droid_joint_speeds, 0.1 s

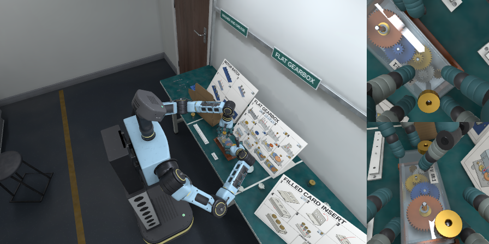R joints 35 30 -34 90 86 -69 36, 533 -52 87, 14 81 -58, 99 -17 0, 72, tips 18 -44 131, 19 44 131, -19 33 132, -19 -35 133. L joints 67 8 -56 65 63 -105 4, 537 36 100, -9 -10 -99, -73 68 0, 25, tips 19 21 131, 19 -21 131, -19 -21 131, -19 21 131. Torso joints 662. Base. Camera -24 -658 1259, 24 60 -76, 91 -42 -4

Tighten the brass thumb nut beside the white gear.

[0.01, 0.00, 0.00, 0.01, 0.00, 0.00, 0.01, 0.36, 0.000, 0.000, 0.000, 0.000, 0.000, 0.000, 0.000, 0.000, 0.000, 0.000, 0.000, 0.000, -0.14, 0.01, 0.18, 0.18, -0.31, 0.07, 1.99, 0.77, 0.000, 0.000, 0.000, 0.000, 0.000, 0.000, 0.000, 0.000, 0.000, 0.000, 0.000, 0.000, -0.004, 0.000, 0.000, 0.00]
